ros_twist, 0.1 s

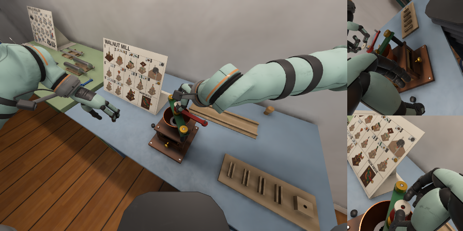R 436 -10 219, 2 42 -91, 100 0 3, 9, tips 14 24 90, 15 54 91, 5 37 58. L 393 226 201, 0 0 -100, 9 100 0, 37, tips 13 -14 104, 18 -64 105, 4 -64 105. Base. Head 0 43. Camera 165 1 517, 60 0 -80, 0 -100 0

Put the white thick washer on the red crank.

right_twist: {linear: {x: 0.002, y: 0.000, z: -0.023}, angular: {x: 0.26, y: 0.10, z: 0.00}}
right_gripper: {position: 0.007}
right_thumb: {thumb_x: 0.000, thumb_y: 0.000, thumb_z: 0.000}
right_index: {index_x: 0.000, index_y: 0.000, index_z: 0.000}
right_middle: {middle_x: 0.000, middle_y: 0.000, middle_z: 0.000}
left_twist: {linear: {x: 0.000, y: 0.000, z: 0.000}, angular: {x: 0.00, y: 0.00, z: 0.00}}
left_gripper: {position: 0.037}
left_thumb: {thumb_x: 0.000, thumb_y: 0.000, thumb_z: 0.000}
left_index: {index_x: 0.000, index_y: 0.000, index_z: 0.000}
left_middle: {middle_x: 0.000, middle_y: 0.000, middle_z: 0.000}
cmd_vel: {linear: {x: 0.000, y: 0.000}, angular: {z: 0.00}}
head: {pan: 0.00, tilt: 0.00}
